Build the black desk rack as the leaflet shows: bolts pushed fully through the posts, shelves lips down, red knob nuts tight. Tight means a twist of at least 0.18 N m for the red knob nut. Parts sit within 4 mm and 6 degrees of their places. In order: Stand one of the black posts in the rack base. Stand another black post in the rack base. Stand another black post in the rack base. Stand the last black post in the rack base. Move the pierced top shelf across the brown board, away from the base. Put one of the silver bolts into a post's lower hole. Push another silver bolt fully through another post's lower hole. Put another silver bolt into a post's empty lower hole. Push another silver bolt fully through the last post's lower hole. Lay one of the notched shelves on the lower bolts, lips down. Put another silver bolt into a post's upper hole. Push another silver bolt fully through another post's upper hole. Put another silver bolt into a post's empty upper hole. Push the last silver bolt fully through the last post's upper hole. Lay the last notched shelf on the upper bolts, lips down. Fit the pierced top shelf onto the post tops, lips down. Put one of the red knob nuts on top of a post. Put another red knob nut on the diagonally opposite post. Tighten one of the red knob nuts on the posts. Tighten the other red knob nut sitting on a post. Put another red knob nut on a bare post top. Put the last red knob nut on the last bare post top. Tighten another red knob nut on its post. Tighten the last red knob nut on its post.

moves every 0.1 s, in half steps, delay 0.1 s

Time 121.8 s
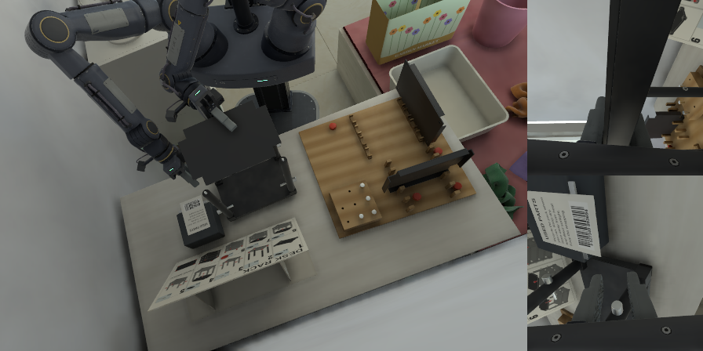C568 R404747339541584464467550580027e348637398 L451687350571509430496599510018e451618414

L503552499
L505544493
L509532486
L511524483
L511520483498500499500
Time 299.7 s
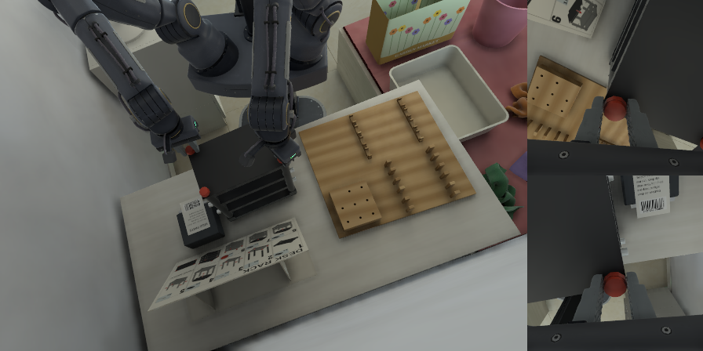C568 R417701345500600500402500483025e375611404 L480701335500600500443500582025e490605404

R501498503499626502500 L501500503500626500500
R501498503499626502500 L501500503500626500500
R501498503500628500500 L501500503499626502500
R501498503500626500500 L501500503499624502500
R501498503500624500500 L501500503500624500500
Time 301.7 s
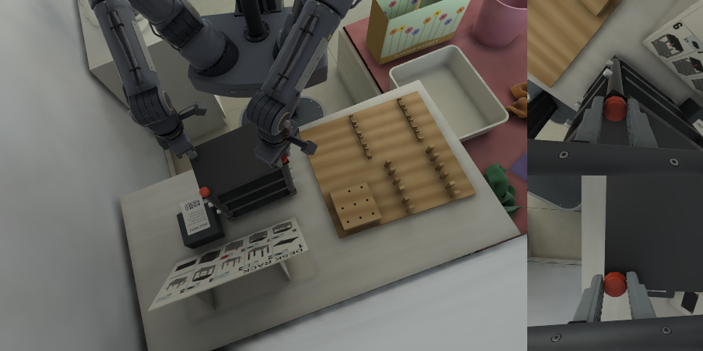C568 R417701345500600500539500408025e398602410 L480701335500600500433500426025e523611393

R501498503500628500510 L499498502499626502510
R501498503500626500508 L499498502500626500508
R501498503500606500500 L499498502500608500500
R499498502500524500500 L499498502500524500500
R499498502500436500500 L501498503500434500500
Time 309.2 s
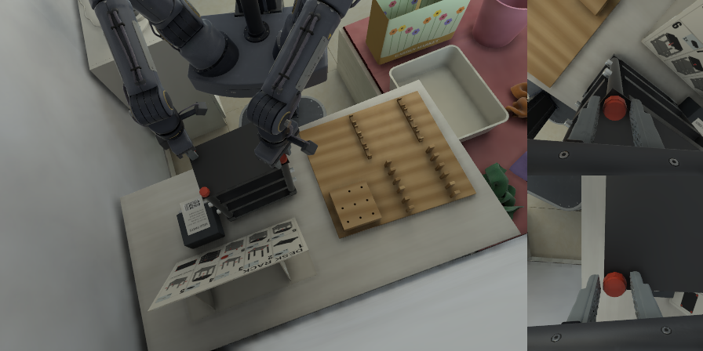C568 R417701345500600500549500413033e397602410 L480701335500600500442500419033e522610394

R501498503500374500500 L501498503500374500500
R501498503500376500500 L499498502500378500500
R501500503500374500500 L499498502500374500500
R499500502500374500500 L499498502500374500500
R499498502500374500500 L499500502502374501500
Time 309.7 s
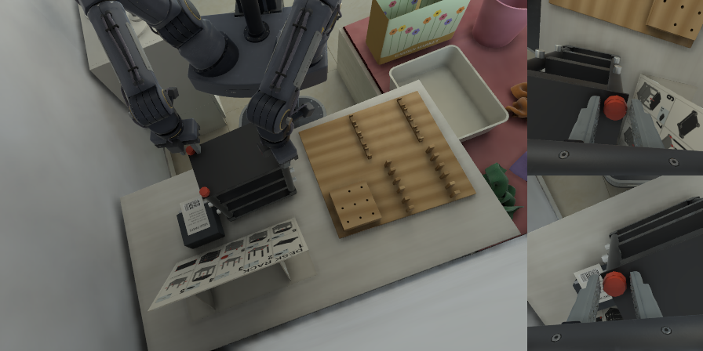C568 R417701345500600500599500517033e390604409 L480700335500600500557500418033e515607396

R499498502500374500500 L501500503502374501500
R501498503500374500500 L501498503500374500500
R501500503500376500500 L501498503501376498500
R501498503500376500500 L499498502500376500500
R499498502500376500500 L499498502500376500500
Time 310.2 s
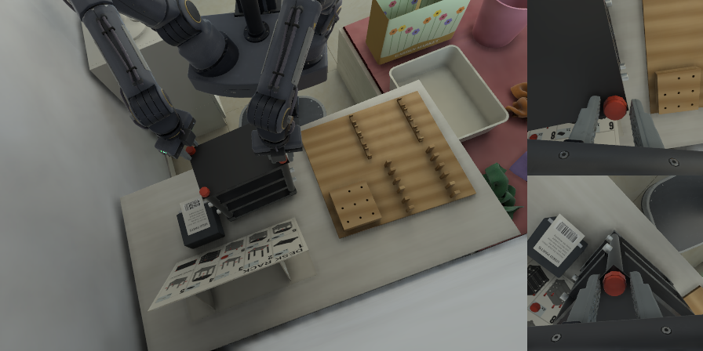C568 R417701345500600500526500596033e385606407 L480700335500600500599500517033e508605399

R499498502500374500500 L501498503500374500500e460496511
R499500502500376500500 L501500503500376500500
R501500503500372500500 L499500502498374499500
R501500503501376498500 L499500502500376500500
R501498503501376498484 L501498503500374500484
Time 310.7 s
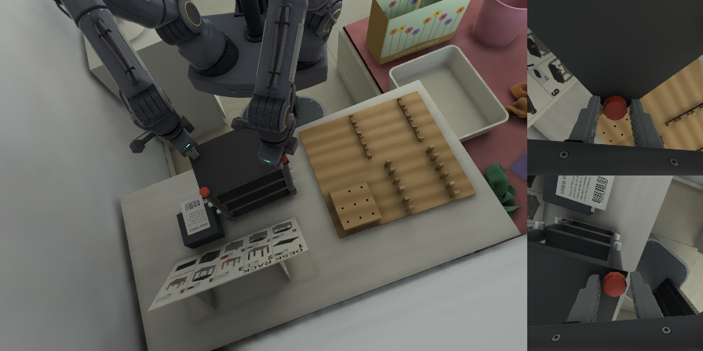C568 R417701345500600500425499566033e380608405 L480701335500600500528500596033e499604402

R500498500498376499500 L501498503500374500500
R501498503498382499500 L501498503500384500500
R501498503500422500500 L501498503500424500500
R501498503500470500500 L501498503500470500500
hold
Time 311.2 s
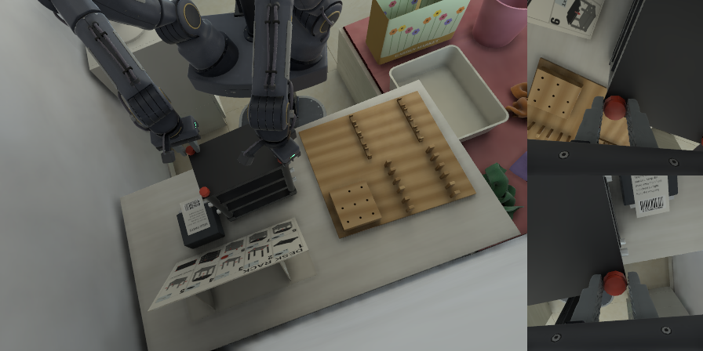C568 R417701345500600500404500473025e375611404 L480700335500600500435500576025e489605404

hold
hold
hold
R501500503500550500500 L501500503500550500500
R501500503500600500500 L501500503500600500500
R501500503500622500500 L501500503500624500500
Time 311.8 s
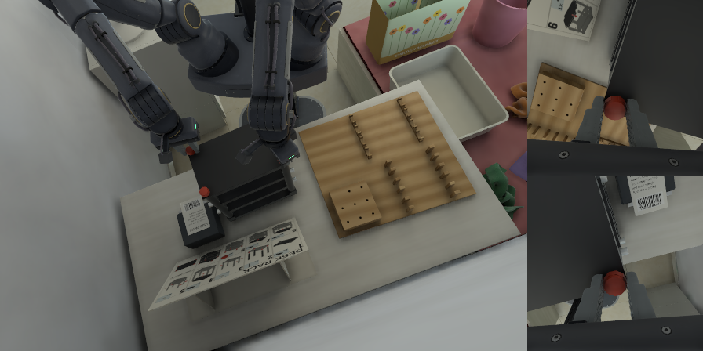C568 R417701345500600500400500494025e375611404 L480700335500600500452500588024e490605404

R499500502500624500500 L501500503500624500500
R499498502500624500500 L501500503500624500500
R499498502500624500500 L501500503500624500500
R499498502500628500500 L501498503499626502500
R499498502500628500500 L501498503499628502500
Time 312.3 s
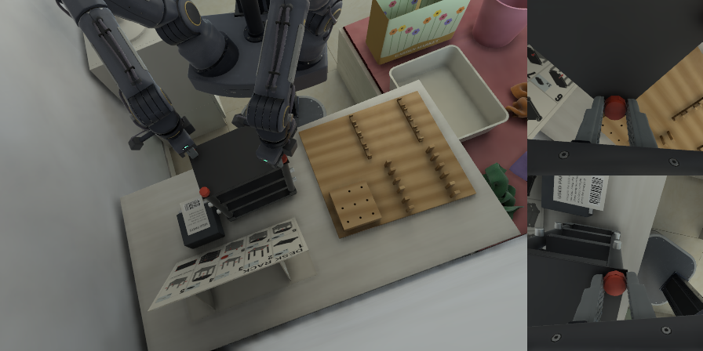C568 R417701345500600500450500587025e380608406 L480701335500600500558500582024e501604401

R499498502502628501500 L501498503500626500500
R499498502502626501500 L499498502500626500500
R499498504500624500500 L499498502500624500500
R499498504500626500500 L499498502500626500500
R499498504500626500500 L499498502500626500500
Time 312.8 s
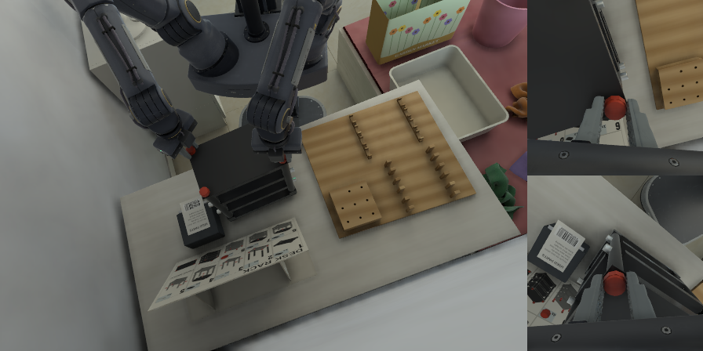C568 R417701345500600500558500582025e386605408 L480701335500600500598500482024e510606398

R500498504502624501500 L499498502500624500500
R500498504500626500500 L499498502500626500500
R500498504500626500500 L499498502499626502500
R500498504500626500500 L499498502499626502500
R500498504500624500500 L499498502500624500500
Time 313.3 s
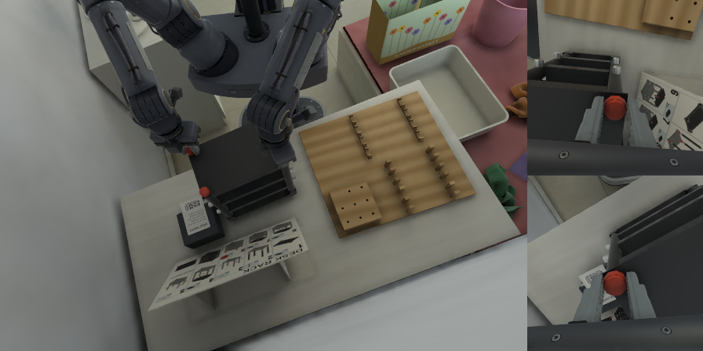C568 R417701345500600500599500483025e391603409 L480701335500600500527500404024e517608396

R500498504501624498500 L499498502500624500500
R500498504501626498500 L499498502500626500500
R501498503500624500500 L499498502500624500500
R501498503500624500500 L499498502500624500500
R501498503500626500500 L499498502500626500500
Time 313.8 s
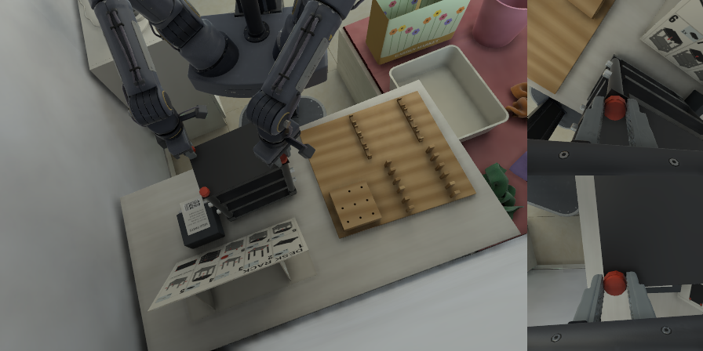C568 R417701345500600500528500404025e398602410 L480701335500600500425500433024e523611393

R501498503500626500510 L499498502500626500510
R501498503500626500508e542496503 L499498502500626500509
R501498503500610500500 L499498502500612500500
R501498503500528500500 L499498502499528502500
R499498502500436500500 L501500503500436500500
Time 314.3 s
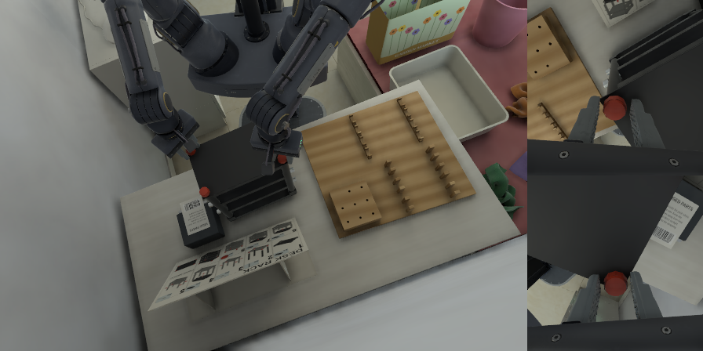C568 R417701345500600500434500425033e406601411 L480700335500600500404500529033e529614390

R497498501500384500500 L499498504500384500500
R497498501500376500500 L499498502500374500500
R499500502500376500500 L501498503500374500500
R501500503500374500500 L499498502500374500500
R500498504500374500500 L499498502500376500500
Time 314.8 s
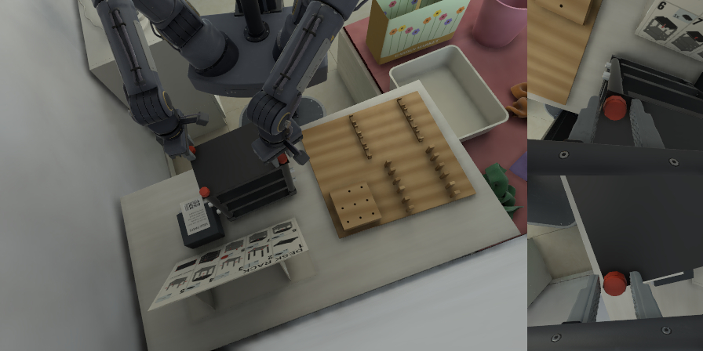C568 R417701345500600500528500404033e400602410 L480700335500600500426500433033e525611392

R499498504500376500500 L501498503500376500500
R499498502500374500500 L501498503500374500500
R501500503500374500500 L499500502500376500500
R501498503500376500500 L499500502500376500500
R499498502500376500500 L501498503500376500500e467490509
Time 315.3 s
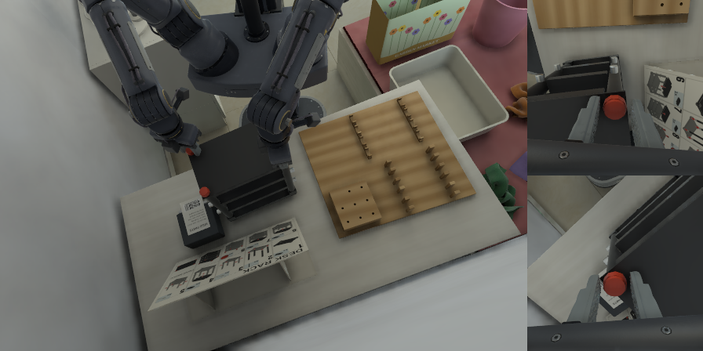C568 R417701345500600500599500484033e393603409 L480701335500600500527500404033e519608395

R499498502500376500500 L501498503500374500500
R499500502500374500500 L499498502500374500500
R501500503500374500500 L499500502500374500500
R501498503500376500500 L501500503500376500500
R499498502500376500500 L501498503500376500500
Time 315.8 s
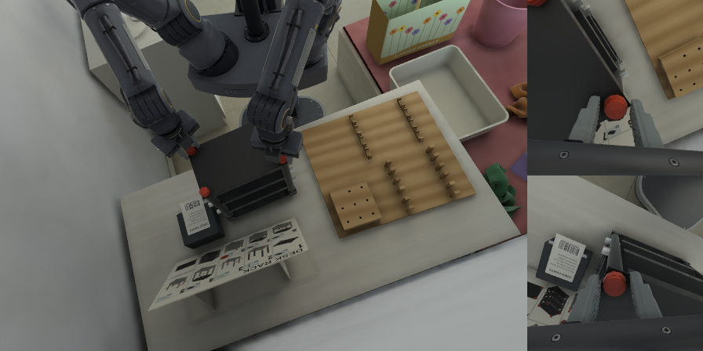C568 R417701345500600500557500582033e387605408 L480701335500600500599500483033e511606398

R499498502500374500500 L501498503500374500500
R499500502500374500500 L499498502500374500500
R501500503500376500500 L499500502500376500500
R501498503500374500500 L499498502500374500500
R501498503500376500500 L501498503500376500500
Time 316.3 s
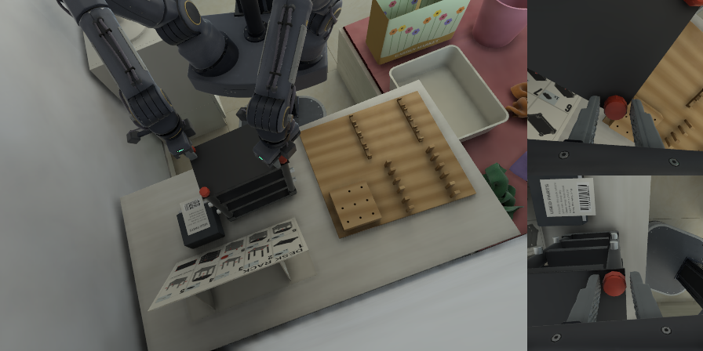C568 R417701345500600500451500587033e381607406 L480701335500600500558500582033e503604400

R501498503500374500500 L501498503500376500500
R501500503500374500467 L501500503500376500467
R500500500498374499500 L501498503500374500500
R499498502498382499500 L501498503500382500500
R501498503500424500500 L499498502498424499500
